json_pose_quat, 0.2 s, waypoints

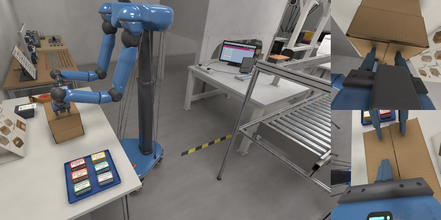R 501 -3 212, -3 67 -74, 100 5 1, 0. L 524 99 213, 4 -56 -82, 100 7 1, 56. Base. Camera 475 1246 870, -46 -71 -53, -86 51 6
{"right": {"position": [0.501, -0.003, 0.212], "rotation": [0.257, -0.644, -0.676, -0.249], "gripper": 0.000}, "left": {"position": [0.524, 0.099, 0.213], "rotation": [0.219, 0.654, 0.696, -0.199], "gripper": 0.056}, "base": [0.000, 0.000, 0.000]}

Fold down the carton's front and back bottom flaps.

{"right": {"position": [0.502, -0.015, 0.229], "rotation": [0.251, -0.650, -0.672, -0.250], "gripper": 0.040}, "left": {"position": [0.527, 0.095, 0.207], "rotation": [0.214, 0.654, 0.698, -0.199]}}
